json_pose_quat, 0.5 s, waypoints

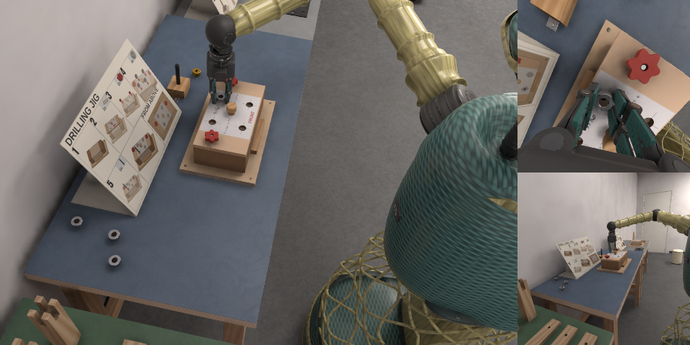R 678 -418 125, 0 0 -100, -99 -11 0, 27. Base. Camera 560 636 1115, -2 -61 -79, -99 -7 7
{"arm": {"position": [0.678, -0.418, 0.125], "rotation": [0.002, 0.746, -0.666, -0.001], "gripper": 0.027}, "base": [0.000, 0.000, 0.000]}

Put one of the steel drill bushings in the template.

{"arm": {"position": [0.678, -0.418, 0.124], "rotation": [-0.001, 0.746, -0.666, 0.002], "gripper": 0.048}, "base": [0.001, 0.000, 0.000]}
